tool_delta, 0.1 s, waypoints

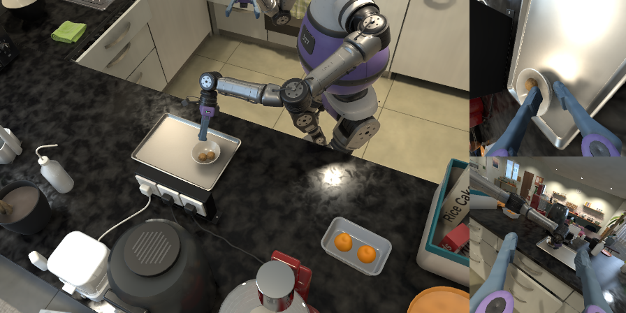R -63 939 1335, -8 7 -99, -99 -12 7, 100. L -239 1174 932, -26 79 -56, -22 52 83, 22. Camera 1232, -8 81 57, 100 10 0

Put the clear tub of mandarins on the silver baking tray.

R500500500 L490476451504498491500
